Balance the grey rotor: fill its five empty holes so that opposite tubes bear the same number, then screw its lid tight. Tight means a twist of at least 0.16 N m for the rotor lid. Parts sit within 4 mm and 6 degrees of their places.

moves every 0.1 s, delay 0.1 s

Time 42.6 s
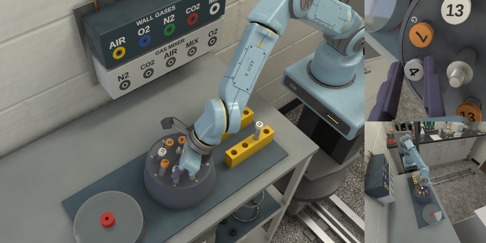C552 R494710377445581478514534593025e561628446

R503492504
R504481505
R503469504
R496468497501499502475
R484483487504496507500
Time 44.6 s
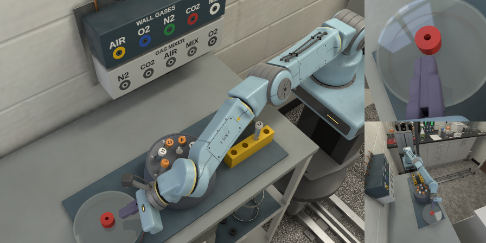C552 R461718348418553479475500597000e555678421

R500504500
R499509500
R499513499
R500514499
R500513499
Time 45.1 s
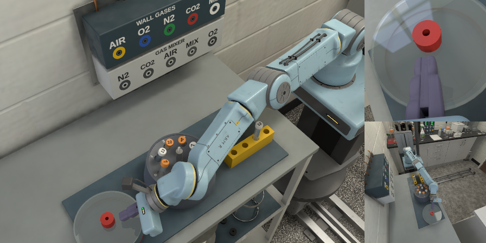C552 R461722348418553479475500597000e555680420

R500511500
R505507501500501498500
R512507502501504495500
R521507503502506491500
R528507503502508488500
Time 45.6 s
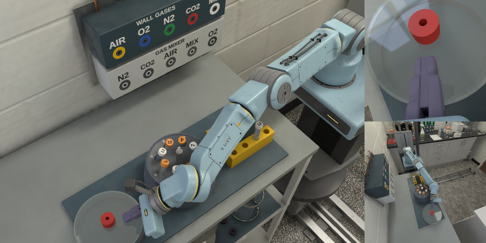C552 R463724349419556482478501598000e555680420

R532508503503509486500
R532507503503509486500
R525507503502507489500
R519506502501505491500
R511502501
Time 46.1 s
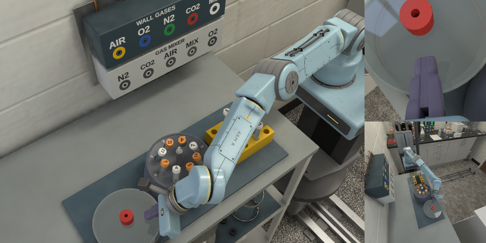C552 R476724350429570494492500600000e557672419

R506496500
R502490500
R500486500
R500491500
hold
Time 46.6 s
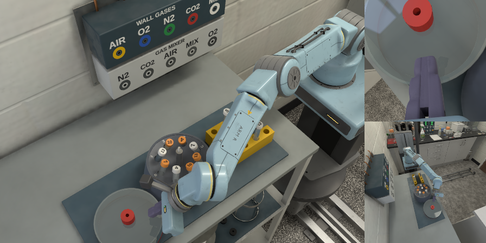C552 R479720350432573495493500600000e558669419

hold
R496497501500497500540
R491494503500493501540
R485490505500488501540
R481488505500483501540
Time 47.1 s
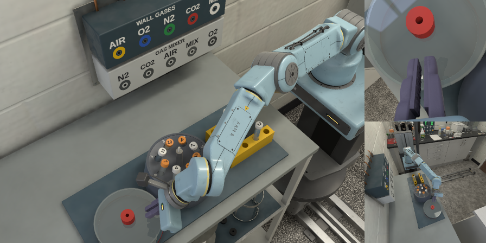C552 R476718351432573491487500599011e557667421

R479489506500481501534
R479492506499482501500
R480496506499482501500
R480500506499482501500
R484503505500486501500
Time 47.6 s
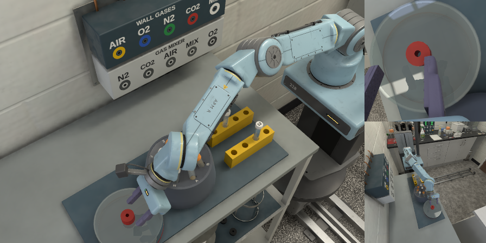C552 R465714354438571468454500589052e548665433

R489504504500490501500
R495503501
R498501501
hold
hold
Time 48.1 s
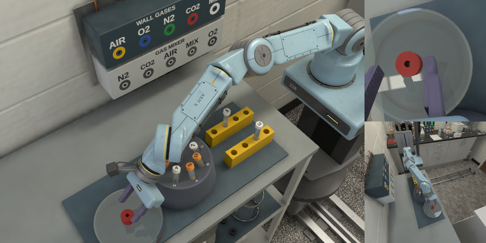C552 R461715355441571460444500583052e544670437

R498505497500499500500
R498510495
R498516494
R499516495499500500500
R500514495
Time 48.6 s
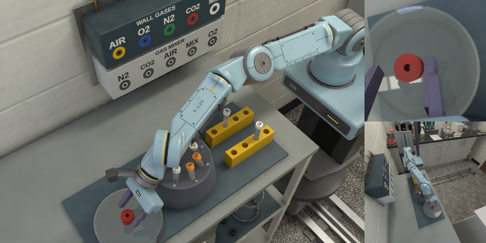C552 R461720353442571460443500582052e544674435

R501509496
hold
R501501499
hold
R500500500500500500460
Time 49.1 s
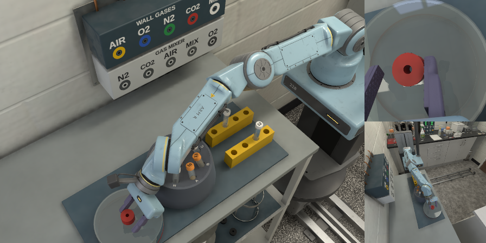C552 R461723352442571459443500582052e545678433

R500500500500500500460
R500500500500500500460
R500500500500500500460
R500500500500500500466
hold
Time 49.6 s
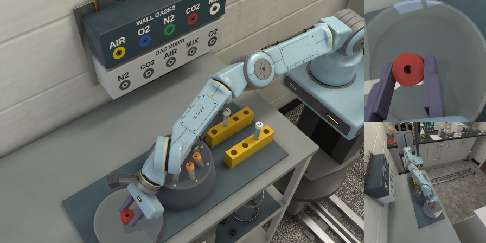C552 R461723352442571459443500582033e545678433

hold
hold
R501492500
R501481501
R502464502
R502453503
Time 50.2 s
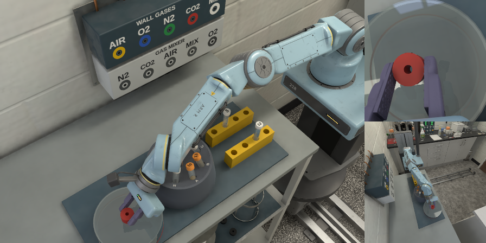C552 R461720352442571460443500582033e545675433

R503445503
R503445504
R506447507
R510450511
R514462516
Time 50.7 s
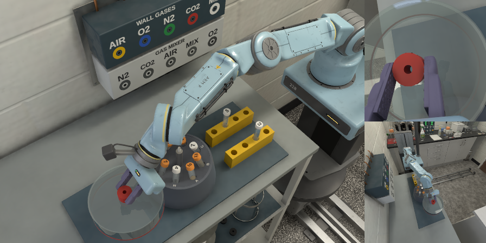C552 R463693354442571460443500582033e547662436

R517478519
R517488521
R520491524
R525495528
R527500531
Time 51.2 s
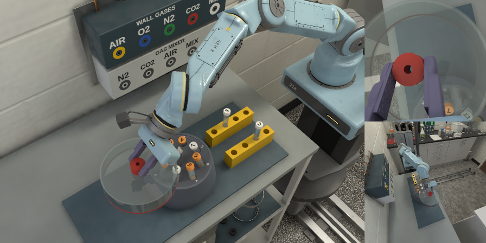C552 R472680365441570460443500582033e549640452

R530503535
R533507538
R532514536
R526522529
R517525519
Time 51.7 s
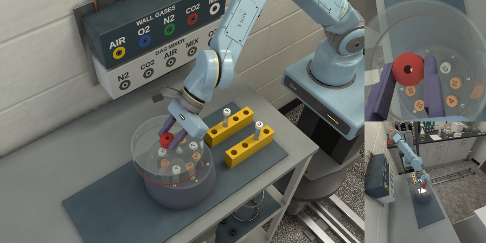C552 R488683384441570459443500582033e559619468

R509519509
R504512503
hold
hold
hold
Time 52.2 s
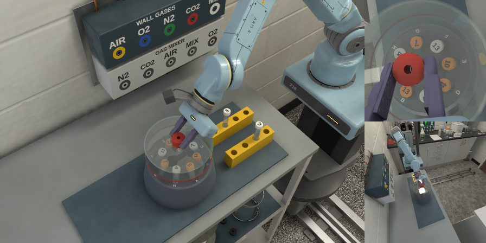C552 R493692389442571460443500582033e563615468

R500502499
R501504499
R501506499
R500508500
R500510501
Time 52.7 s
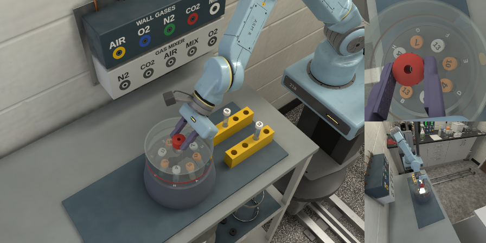C552 R493693389442571460443500582033e563616467

R500510501
R501510500
R500511500
R500507500
hold
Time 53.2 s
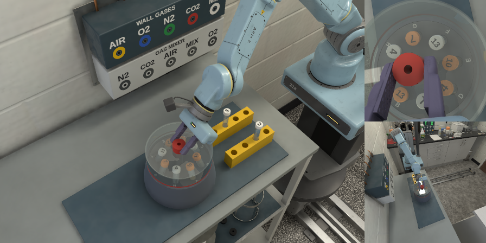C552 R493699389442571460443500582033e562618465

hold
R500501500500500500510
R500501500500500500507
hold
hold
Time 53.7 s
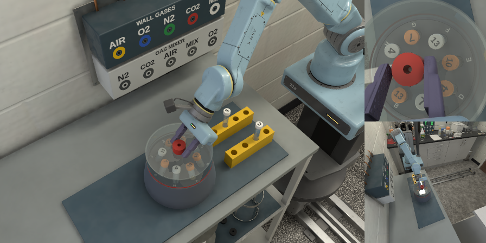C552 R493700389442571460443500582040e562618465

R500499500500500500512
R498498502
R496496504500500499500
R496497504502499497500e492504511
R498498503505499494500e485510516
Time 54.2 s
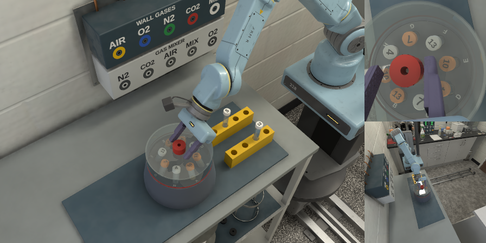C552 R492699390443571460443500582052e562618465

R498500502508497490500e476519520
R499501500510495486500e471527519
R499501500512493485500
R500501499513491484500
R501501498513489484500
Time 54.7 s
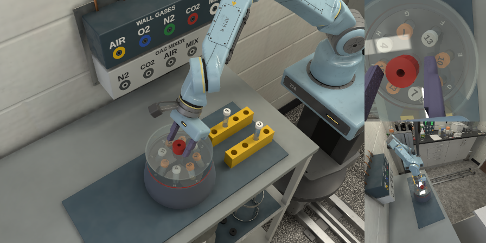C552 R492699391463588470436499577052e550628474

R500502499514487485500
R500501499515486486500
R500501499516486486500
R500503499515487489500e493530466
R500505499512489492500
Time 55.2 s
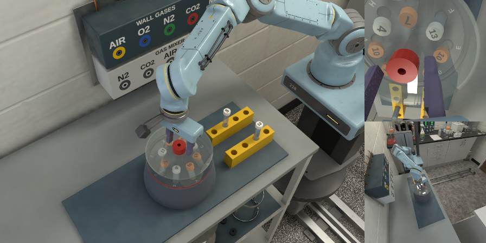C552 R492699390494599491419500559052e543643463

R499504500508494495500e497521480
hold
R500501501501500500500
hold
hold
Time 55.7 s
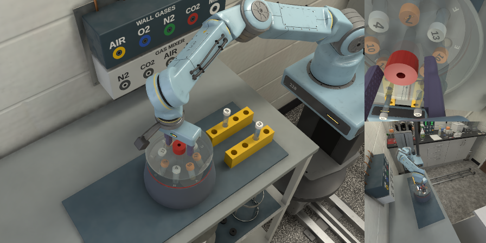C552 R492700390500600500415500552052e541652454

R500500499
R502500498
R504501497e498503500
R504501497500500500460e497505501
R502501498500500500460
R501500499500500500460
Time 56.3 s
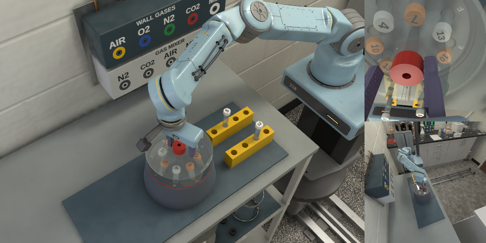C552 R493701389500600500415500552051e541653454

R501500500500500500460
R500500501500500500467
hold
hold
R501500502500508500500e497502503
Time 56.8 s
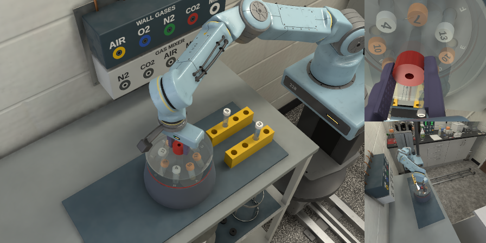C552 R493701388500600500415500552032e541652455

R502500503500520500500e495504506
R503500504500533500500e497500507
R505500504500544499500e501492506
R506500504500550499500
R507500503500549499500
